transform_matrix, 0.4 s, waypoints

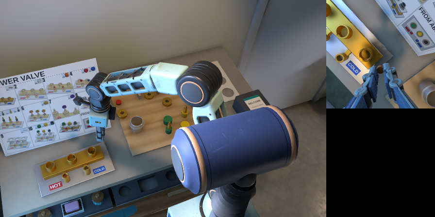R 449 287 119, 5 7 -100, 90 -44 1, 13. Base. Camera -262 390 1193, 55 -27 -79, -39 -92 5
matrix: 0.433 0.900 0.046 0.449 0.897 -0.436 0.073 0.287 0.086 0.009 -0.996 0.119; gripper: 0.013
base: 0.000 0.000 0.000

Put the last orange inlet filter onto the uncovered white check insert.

matrix: 0.433 0.900 0.042 0.386 0.897 -0.435 0.077 0.357 0.088 0.005 -0.996 0.104; gripper: 0.009
